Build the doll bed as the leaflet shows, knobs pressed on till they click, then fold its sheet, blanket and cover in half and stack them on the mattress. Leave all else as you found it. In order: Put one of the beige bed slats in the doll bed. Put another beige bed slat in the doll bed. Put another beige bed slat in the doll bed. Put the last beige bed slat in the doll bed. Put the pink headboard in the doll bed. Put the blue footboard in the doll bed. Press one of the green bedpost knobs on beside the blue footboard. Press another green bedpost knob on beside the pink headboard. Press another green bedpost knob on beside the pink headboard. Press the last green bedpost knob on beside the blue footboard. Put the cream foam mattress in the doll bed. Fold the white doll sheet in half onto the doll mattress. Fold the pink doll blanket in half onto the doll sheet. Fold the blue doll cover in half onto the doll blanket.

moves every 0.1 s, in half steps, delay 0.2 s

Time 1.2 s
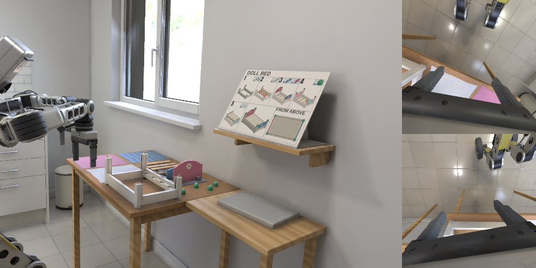C510 R389593558500600500423500564110e374546488 L340598646500600500423500564110e275547678

hold
R500494500 L500494500
R500480500e500482500 L500480500e500482500
R500464500e500464500 L500464500e500464500
R500454500e500456500 L500454500e500454500
R500456500e502458500 L500456500e500456500
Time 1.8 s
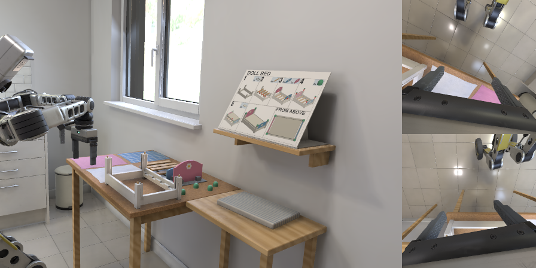C510 R389589558500600500423500564110e374545488 L340595646500600500423500564110e275546677

R500462500e500456500 L500462500e500460500
R500476500e498466500 L500476500e500472500
hold
hold
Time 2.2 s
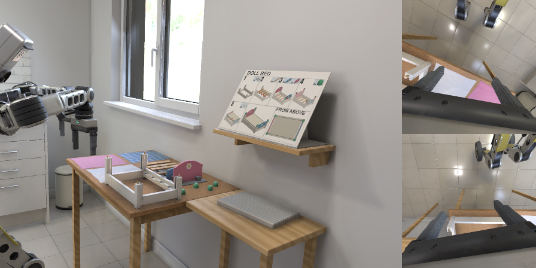C510 R389580558500600500423500564110e374535488 L340586646500600500423500564110e275536677

hold
hold
hold
B500500498
B500500493
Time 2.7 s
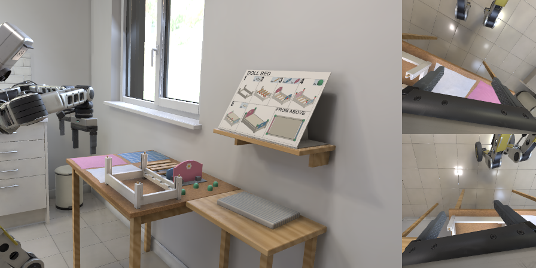C510 R389580558500600500423500564110e374533488 L340586646500600500423500564110e275535677

B501500484
B502500475
L502500498 B502500466
R500500498 B503500459
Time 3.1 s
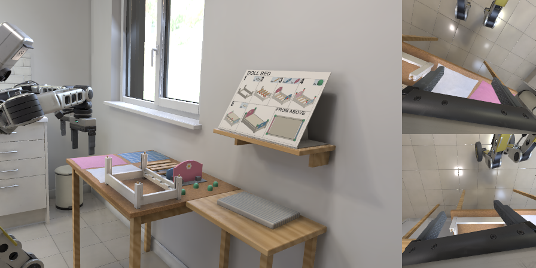C510 R389580554500600500425500566110e373533486 L342586644500600500425500567110e278535678

B503500451
B503500444
B504500437
B504500432
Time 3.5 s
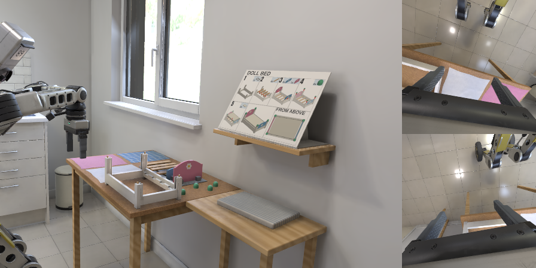C510 R387580540500600500435500576110e362533475 L353586635500600500435500576110e292535677

L502500500 B505499427
R500500498 B505499424
B505500421
B505500419
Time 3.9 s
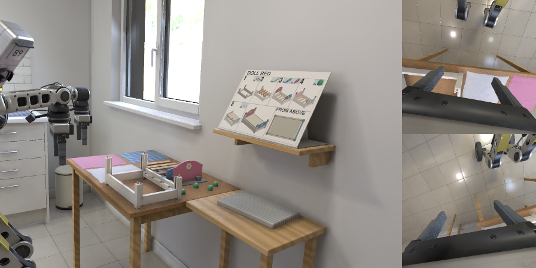C510 R380580519500600500452500588110e343533461 L367586618500600500452500588110e315535673

B505500418
R500500500 B505499418
B505499419
B505500422
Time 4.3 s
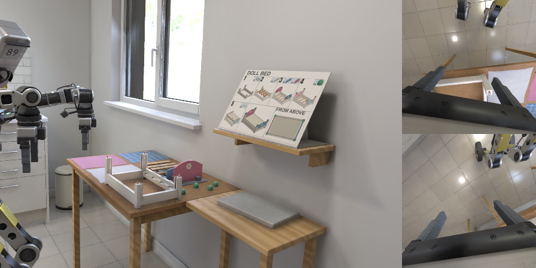C510 R366580496500600500475500597110e316533449 L378586596500600500475500597110e341535662

B504500425
B504500429
B504499433
B504500439
